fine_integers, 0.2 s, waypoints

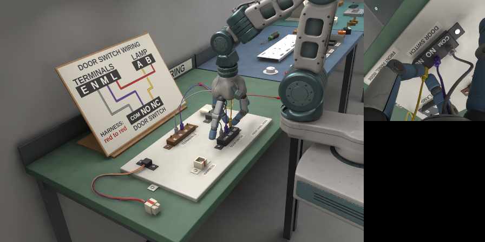R 431 87 68, 0 -6 -100, 99 17 -1, 5, tips 0 -11 157, 112 0 148, 0 13 157, -112 0 147. Base. Camera -187 862 601, 65 -60 -47, -70 -71 -8
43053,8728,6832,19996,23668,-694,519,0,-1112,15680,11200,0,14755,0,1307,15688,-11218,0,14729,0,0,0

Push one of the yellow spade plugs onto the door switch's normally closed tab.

42950,9185,6521,20243,23961,-115,0,0,-1006,15654,11192,0,14763,0,1019,15562,-11184,0,14751,0,0,2
